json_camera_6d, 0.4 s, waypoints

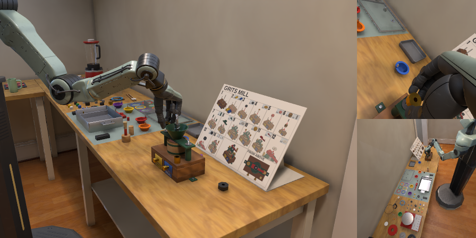R -46 13 1140, 1 95 32, 54 -28 79, 20, tips 20 36 148, 30 76 150, 9 75 150, -14 51 68. Base. Camera 1327, 0 -94 -33
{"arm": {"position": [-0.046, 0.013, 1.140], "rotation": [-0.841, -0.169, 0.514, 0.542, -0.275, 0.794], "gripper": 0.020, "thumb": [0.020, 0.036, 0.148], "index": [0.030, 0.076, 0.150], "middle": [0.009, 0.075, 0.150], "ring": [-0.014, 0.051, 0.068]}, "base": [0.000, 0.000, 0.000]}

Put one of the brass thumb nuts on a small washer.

{"arm": {"position": [-0.046, 0.022, 1.143], "rotation": [-0.841, -0.164, 0.516, 0.541, -0.279, 0.793], "gripper": 0.005, "thumb": [0.020, 0.048, 0.145], "index": [0.029, 0.069, 0.148], "middle": [0.008, 0.069, 0.148], "ring": [-0.014, 0.051, 0.068]}, "base": [0.000, 0.000, 0.000]}
